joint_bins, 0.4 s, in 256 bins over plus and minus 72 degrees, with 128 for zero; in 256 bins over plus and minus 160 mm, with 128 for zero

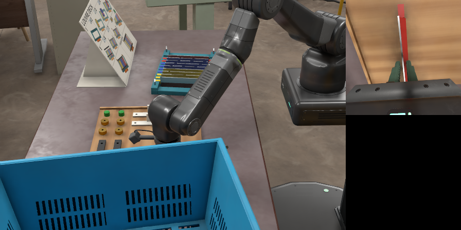R joints -45 67 59 0 54 45, 561 403 39, 0 0 -100, 0 -100 0, 14. Torso joints 481. Base. Camera 516 1531 951, 2 -85 -53, -100 -1 -2

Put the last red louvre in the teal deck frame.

128 127 128 128 129 128 0 128 128 128 128
